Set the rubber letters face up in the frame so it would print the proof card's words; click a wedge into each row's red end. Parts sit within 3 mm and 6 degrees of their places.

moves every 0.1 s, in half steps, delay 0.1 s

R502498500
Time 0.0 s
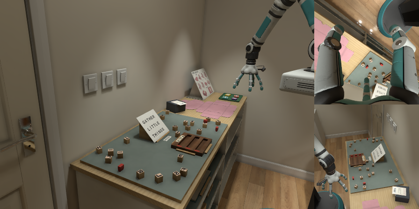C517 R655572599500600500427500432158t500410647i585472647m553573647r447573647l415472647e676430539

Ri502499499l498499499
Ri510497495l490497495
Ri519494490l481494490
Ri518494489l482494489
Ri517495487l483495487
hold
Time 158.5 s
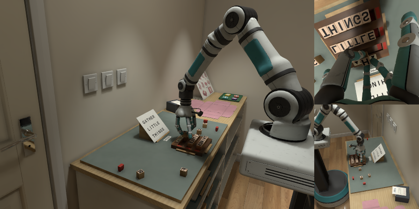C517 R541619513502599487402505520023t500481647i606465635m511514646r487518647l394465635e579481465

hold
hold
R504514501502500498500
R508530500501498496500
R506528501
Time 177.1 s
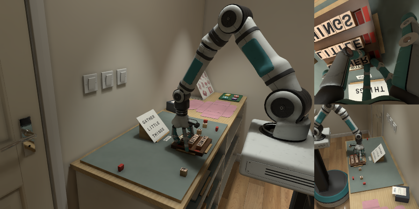C517 R537627504507600504402506520027t500478647i605466635m512516646r488519647l391464633e572481460

R520466518500514502500t500494500i505498496m505507501r496504500l497499497
R538472534500526502500i505498496
R559486554500540502500i504498497
R577496569500554502500l496499496
R587504579500560502500i502500499
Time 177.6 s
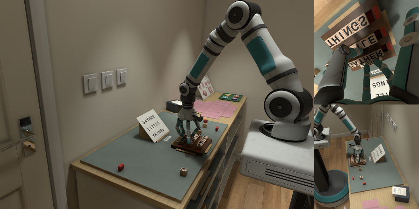C517 R547620513506600503410504543041t500471647i612463630m517523647r483523647l391464633e579477460

R590506580502562502500
R590506580502562500500l498499498
R589506578502562500500i501499499
R590504580502562500500
R589504578502562500500l496499496
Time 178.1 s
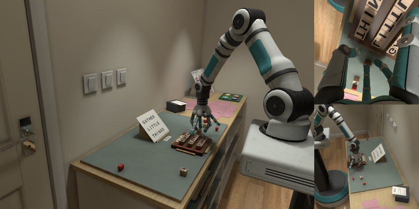C517 R571622535506600500449503586041t500471647i612464630m517523647r483523647l392464633e590481472

R589506578502562500500
R587506577502562500500
R579506570502556500500l498499498
R569508560502546500500
R548510540502532500500
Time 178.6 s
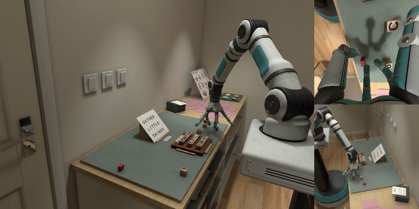C517 R594624556505600497503502600041t500471647i613463629m517523647r483523647l392465633e601490484

R525510521502518500500l496499496
R510506506502508498500
hold
hold
hold
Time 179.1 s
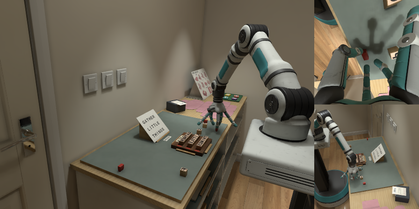C517 R599627561505600497516502599041t500471647i613463629m517523647r483523647l392465633e604494488

hold
hold
R499496496
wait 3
R502512498t500504500m498497500r502496500l495499496
R499524496500500502500t500507500m496494500r504494500
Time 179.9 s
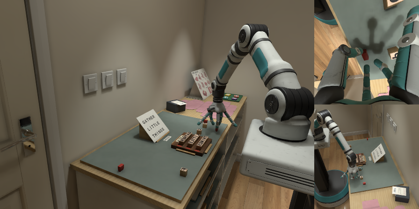C517 R598627560505600498516502599041t500471647i613463629m517523647r483523647l392465633e604494488

R499522496t500510500m494492500r506491500
R502512498t500511500m493491500
R502504500t500505500m497495500r504495500
Rt500502499m499499499r502497499
Rt500502498i499501501m500500499r502495497l500499500
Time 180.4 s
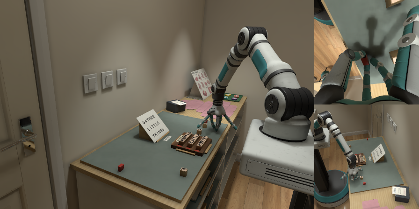C517 R598631560505600498515502599022t500481648i613463629m510514647r488517649l388464631e604497490

R499496496t500503498i497501502l501500501
R499482496i497501503l502500501
R498468492500498500500i496502504l502501502
R488458476500486500500
R473458453500472498500i499500501l503501502
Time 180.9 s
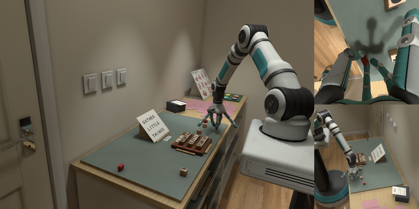C517 R598627559505600498514502599022t500481647i609465633m510514646r489517647l390464632e604495488

R455468426498458498500l501500501
R444480406496446499500
R440488397495440497500l502501501
R438492395495438497500l501500500
R438494395495438497500
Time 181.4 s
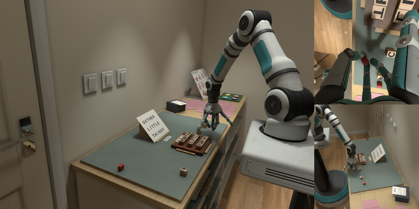C517 R584621537508600498468504595022t500481647i609464633m510514646r489517647l393465634e598482475

R440494395494438499500l501500501
R440492397492438500500
R440492397491438498500
R440494397493438497500
R440494399491440498500
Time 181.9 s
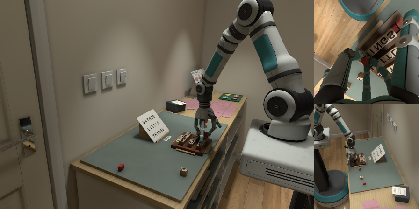C517 R567619509512599498421510560022t500481647i609464633m510514646r489517647l394465635e589474461

R445496408491446498500
R454500422494454499500
R470504447494468501500
R483508471496482501500
R495506487
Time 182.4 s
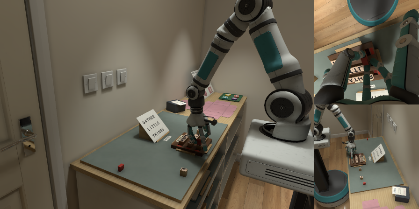C517 R555620488514599499403514521022t500481647i609464633m510514646r489517647l395465635e583471450

R501502496498498500500
R502498500
hold
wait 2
R502500502
R503500503
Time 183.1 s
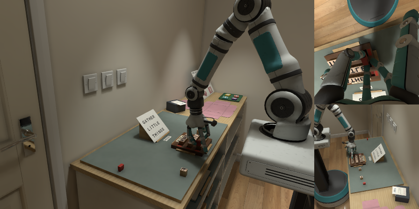C517 R554620487514599498403514519022t500481647i609464633m510514646r489517647l395465635e582471450

hold
hold
hold
R504516499503500497500
R504532499505498495500
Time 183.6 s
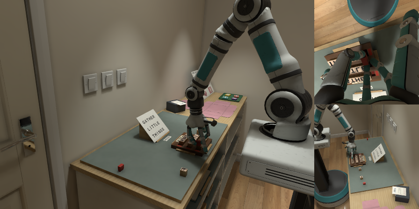C517 R555621488514599498403514520022t500481647i609464633m510514646r489517647l395465635e582471450

R502530500503498495500
R500518502502500500500
R500508502503500503500
R502504502503500505500
R504504499506500509500
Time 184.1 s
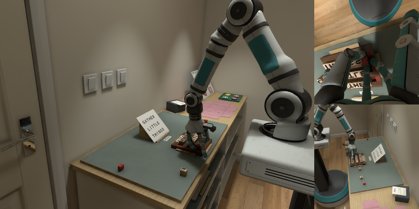C517 R555627488515599502403515519022t500481647i609464633m510514646r489517647l395465635e578475454

R505506497507500513500
R505508497507500513500
R506506499507500511500
R504502499
R504502499500500502500
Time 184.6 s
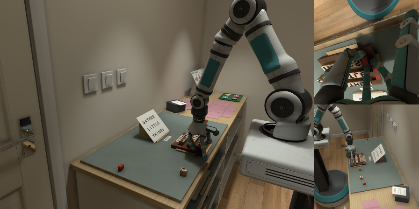C517 R555629488506600507402504520021t500481647i609464633m510514646r489517647l395465635e580473453

hold
hold
Rt500503499r500497499
R504504499t500501500r500499500
R504502499t500499500r500501500
R504500499m501501500
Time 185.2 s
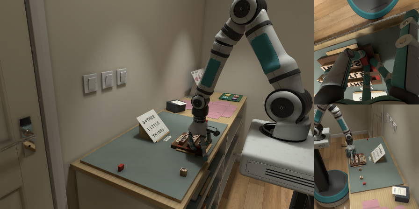C517 R555629488505600507402504519021t500481647i609464633m510514646r489516647l395465635e580473453

R502496500t500499500r499501500
R502488500t500499500m501502500r499501500
R502478500t500497500m502503500r498503500
R503472503t500494500i501500499m504506501r496505500l498499498
R510470524t500492499i503499498m506508501r495506500l495499496
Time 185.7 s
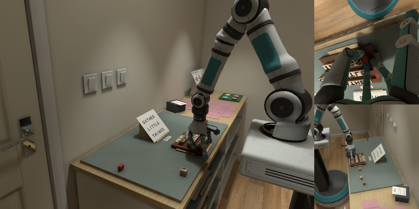C517 R555627488505600507402504520025t500479648i609464633m511515646r488518647l395465635e582472451

R517472549t500495499i503499497r496504500l494498495
R526480578i503499497l495499496
R532492597i503499497
R536500607l499500499
R536504607502500500500
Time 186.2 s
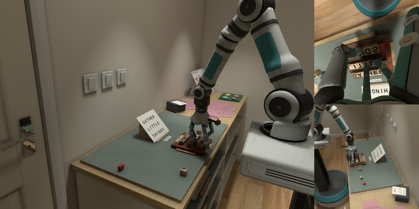C517 R560621504505600507402504520042t500471647i612464630m517523647r483524647l388464630e587472455

R536504607
R536504607l498499498
R536504607l497499497
R536504605502498500500
R536502605l499500499
